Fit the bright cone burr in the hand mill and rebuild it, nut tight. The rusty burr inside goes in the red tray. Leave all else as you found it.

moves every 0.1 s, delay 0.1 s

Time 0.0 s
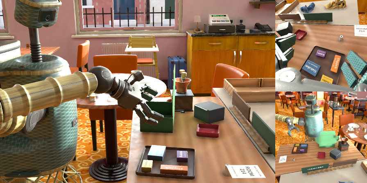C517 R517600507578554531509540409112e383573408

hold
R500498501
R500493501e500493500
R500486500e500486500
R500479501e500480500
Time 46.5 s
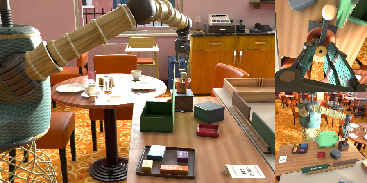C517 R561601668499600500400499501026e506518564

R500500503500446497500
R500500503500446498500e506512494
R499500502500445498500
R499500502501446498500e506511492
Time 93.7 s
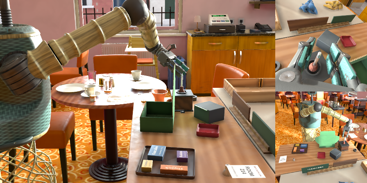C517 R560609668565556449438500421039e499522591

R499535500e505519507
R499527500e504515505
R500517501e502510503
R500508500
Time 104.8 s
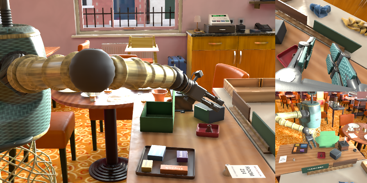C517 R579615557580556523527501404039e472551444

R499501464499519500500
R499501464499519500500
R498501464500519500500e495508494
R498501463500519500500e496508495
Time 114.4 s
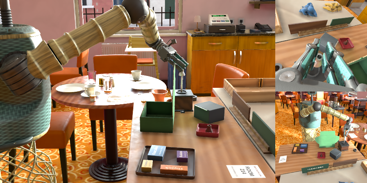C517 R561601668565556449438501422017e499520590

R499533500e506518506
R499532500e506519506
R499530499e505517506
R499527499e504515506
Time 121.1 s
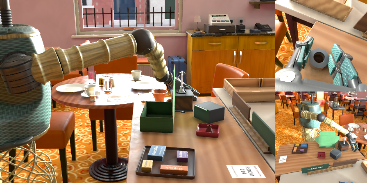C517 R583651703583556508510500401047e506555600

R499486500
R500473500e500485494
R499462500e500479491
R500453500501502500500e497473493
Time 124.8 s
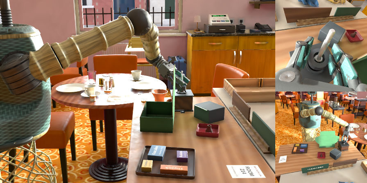C517 R561624668565556448438500422047e503533594

hold
hold
R499500500
R499502500
R500503500
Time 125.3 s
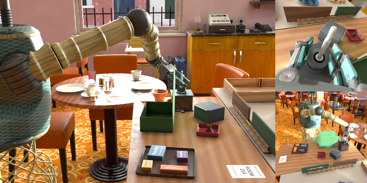C517 R561625668565556449438500422047e503533594

R500503500
R500503500
R499504500
R499504500
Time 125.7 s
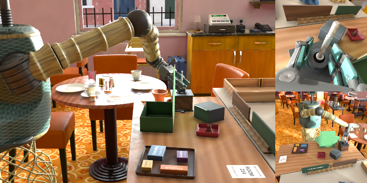C517 R561626668565556448438500422047e503534595

R500503500
R500499500
hold
hold
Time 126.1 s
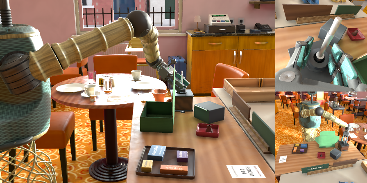C517 R561627668565556448438500422047e503535595

hold
hold
hold
R499500500500500500520
hold
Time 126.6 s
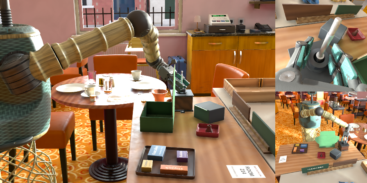C517 R561627668565556449438500422047e503535595

hold
hold
R500499500
R500494500
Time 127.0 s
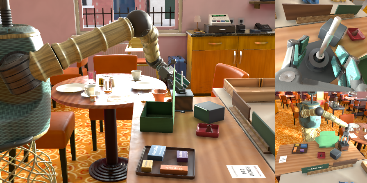C517 R561627668565556449438500422067e503535595

R500487500
R500474500e497486494
R499462500e496480491
R499453499e493474490
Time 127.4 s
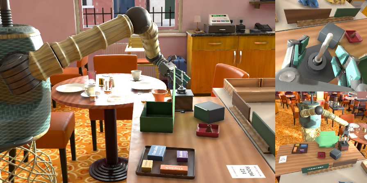C517 R561620668565556449438500422067e502531594

R498449499e491472491
R496448502500499500500e490472491
R493451506500497500540e490473493
R480468516500492500540e489478498
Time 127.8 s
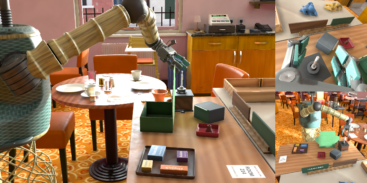C517 R560598669566556450439500421067e498519590

R467487527500486500540e489484503
R460500533499482499532e489489507
R459505533499482499500e490491508
R460508532500482500500e492493509
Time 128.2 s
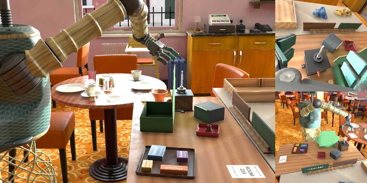C517 R546593680575555464457500410112e494512590

R463510531500482500500e493495508
R469517526500482500500e497500505
R475524521500482501500e501504502
R483533515500481501500e506509499
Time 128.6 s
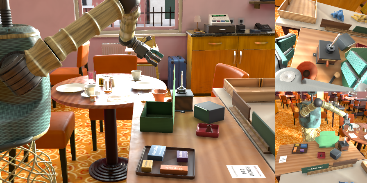C517 R532598693582555486483500401112e491510594

R489540510500482500500e510513497
R495547505500485500500e513519498
R499550502500488501500e514523500
R501550500500493501500e512526505
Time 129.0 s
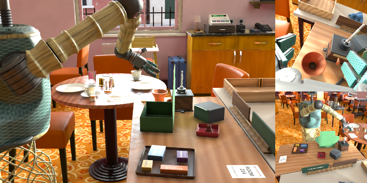C517 R527616697583556506507500400112e494515594

R501545500e508526510
R500532501e505521510
R499521500
R500509499
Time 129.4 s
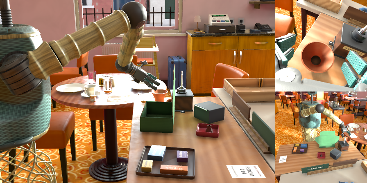C517 R528633697582556509511500401112e498526597

hold
hold
hold
R501504500
R503509500
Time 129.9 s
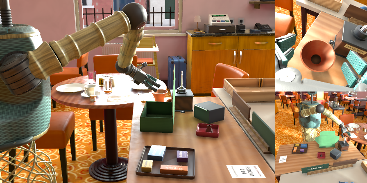C517 R528634697582556509511500401112e498527598

R505514501
R508517501e504513503
R510516501e505515502
R511514501e504512501
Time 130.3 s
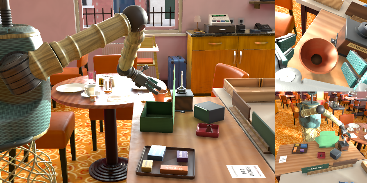C517 R530640697582556509511500401112e499531600

R509510501500499500500e503509501
R506508501
R504504501
hold
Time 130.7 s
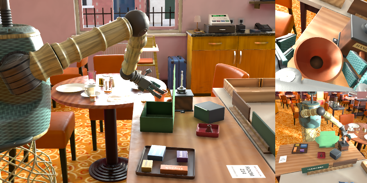C517 R534645697582556509511500401112e501535600

hold
R499499500500500499482
hold
R500500500500500500500
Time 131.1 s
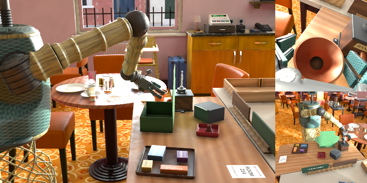C517 R534645697583556510511500401110e500535600

hold
hold
R500500500500500500495
hold
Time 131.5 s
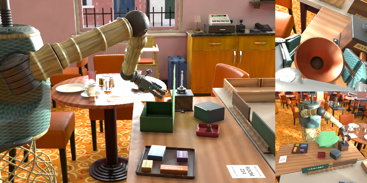C517 R534645697583556510511500401097e500535600

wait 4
R500501500
hold
hold
R500495500
R500488500
R500474500e498484492
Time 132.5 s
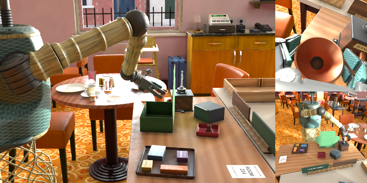C517 R534644697583556510512500401097e500535600

R499462500e498479488
R499453500500502500500e495473487
R499450500500504500500e492472490
R499449500500508500500e489474496
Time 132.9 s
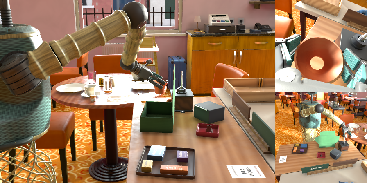C517 R534627697583556508510500400097e499526596

R500449499500513500500e487476501
R499448499500515500500e485478504
R499449499500515500500e485480505
R503450496500515500500e486482504
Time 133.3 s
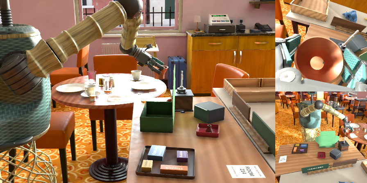C517 R534606697582556493492500400097e494515595

R508453491500516499500e489485502
R517461482500517499500e494489498
R525471474500518500500e500494493
R531482468501517500500e505499489
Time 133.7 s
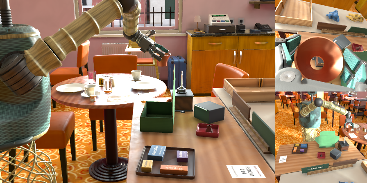C517 R539587691579556474468500405097e489509595

R534490465500515499500e508502487
R535494464500514499500e509504487
R534496465500514500500e509505487
R529505470500512500500e510509491
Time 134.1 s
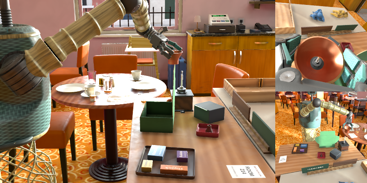C517 R554583676571556457447501415097e492509590

R523513476500509500500e510511495
R513515487500505500500e507510499
R504512496e504507501
R499506500500500499500
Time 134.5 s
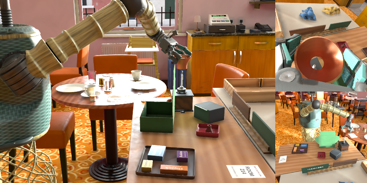C517 R562589667565556449438500422097e496513587

hold
R499500500500500500500
hold
R500500501
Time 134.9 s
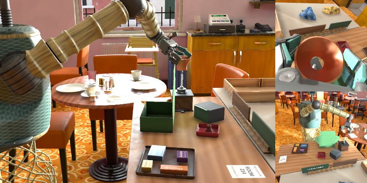C517 R562590667565556449438500422097e497514587

R500503502
R499509502
R499519501
R500527500e506514504
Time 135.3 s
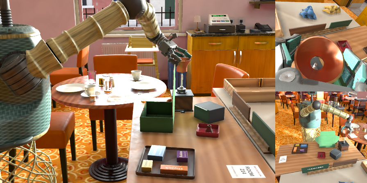C517 R562593668565556449438501422097e497515588

R500533500e508519505
R500536500e508520506
R500533500e506517506
R499527500e505515505
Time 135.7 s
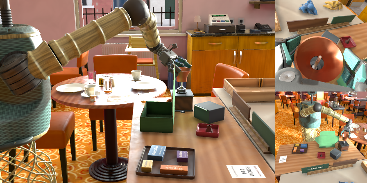C517 R562608667565556449438500422097e500522590

R499518500
R499512500
R500505500
hold
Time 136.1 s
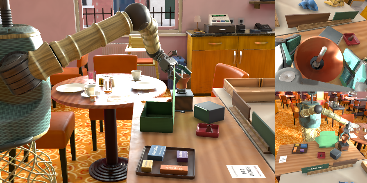C517 R562615668565556449438500422097e501527592

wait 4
R499498500
hold
hold
R499499501
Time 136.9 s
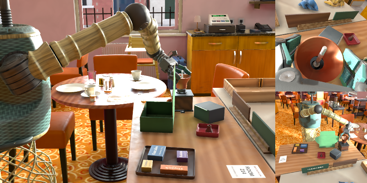C517 R562615667565556449438500422097e501527592

hold
hold
R499501500
R499503500
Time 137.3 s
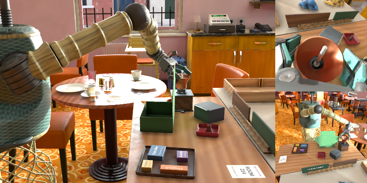C517 R562615668565556449438500422097e501527592

R500504500
R500504500
R499504500
R500499500
